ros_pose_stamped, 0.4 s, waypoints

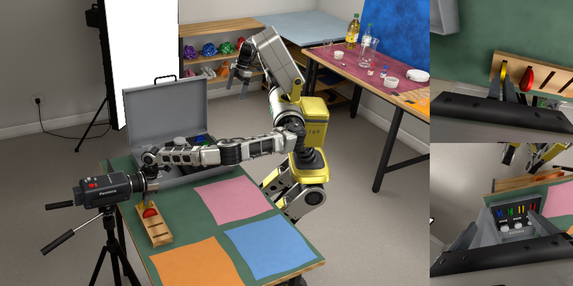R 267 -176 283, 22 13 -97, -49 87 1, 110. L 616 363 55, 15 8 -98, -46 89 0, 7. Base. Camera 350 1597 1130, 0 -84 -54, -100 -2 3
right_pose: {position: {x: 0.2672, y: -0.1765, z: 0.2831}, orientation: {x: -0.252, y: 0.959, z: 0.036, w: 0.126}}
right_gripper: {position: 0.1100}
left_pose: {position: {x: 0.6163, y: 0.3626, z: 0.0551}, orientation: {x: -0.237, y: 0.968, z: 0.020, w: 0.085}}
left_gripper: {position: 0.0070}
base: {forward: 0.0000, left: 0.0000, turn_left: 0.000}

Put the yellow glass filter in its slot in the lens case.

left_pose: {position: {x: 0.6163, y: 0.3626, z: 0.0742}, orientation: {x: -0.237, y: 0.968, z: 0.020, w: 0.085}}
left_gripper: {position: 0.0000}
